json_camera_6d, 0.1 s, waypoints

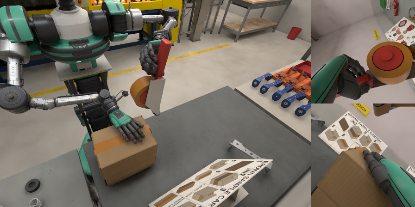R -118 151 781, 24 88 41, 65 17 -75, 30, tips 55 104 74, 26 144 96, 4 153 101, -18 145 97, -40 122 85. L 7 -104 547, 37 82 -44, 85 -10 53, 17, tips 14 -34 124, 20 -64 123, 4 -66 125, -12 -68 121, -28 -69 109. Base. Camera 796, 7 -71 -70
{"right": {"position": [-0.118, 0.151, 0.781], "rotation": [0.724, -0.443, 0.528, 0.646, 0.167, -0.745], "gripper": 0.030, "thumb": [0.055, 0.104, 0.074], "index": [0.026, 0.144, 0.096], "middle": [0.004, 0.153, 0.101], "ring": [-0.018, 0.145, 0.097], "little": [-0.040, 0.122, 0.085]}, "left": {"position": [0.007, -0.104, 0.547], "rotation": [-0.387, 0.570, 0.725, 0.845, -0.096, 0.526], "gripper": 0.017, "thumb": [0.014, -0.034, 0.124], "index": [0.020, -0.064, 0.123], "middle": [0.004, -0.066, 0.125], "ring": [-0.012, -0.068, 0.121], "little": [-0.028, -0.069, 0.109]}, "base": [0.000, 0.000, 0.000]}

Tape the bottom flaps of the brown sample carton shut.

{"right": {"position": [-0.119, 0.155, 0.786], "rotation": [0.724, -0.441, 0.530, 0.648, 0.171, -0.742], "gripper": 0.029, "thumb": [0.054, 0.104, 0.074], "index": [0.027, 0.143, 0.097], "middle": [0.004, 0.153, 0.102], "ring": [-0.018, 0.145, 0.097], "little": [-0.039, 0.123, 0.085]}, "left": {"position": [-0.026, -0.092, 0.532], "rotation": [-0.380, 0.569, 0.729, 0.846, -0.105, 0.523], "gripper": 0.002, "thumb": [0.012, -0.066, 0.109], "index": [0.020, -0.050, 0.118], "middle": [0.005, -0.058, 0.122], "ring": [-0.012, -0.063, 0.120], "little": [-0.028, -0.066, 0.108]}, "base": [0.000, 0.001, 0.001]}
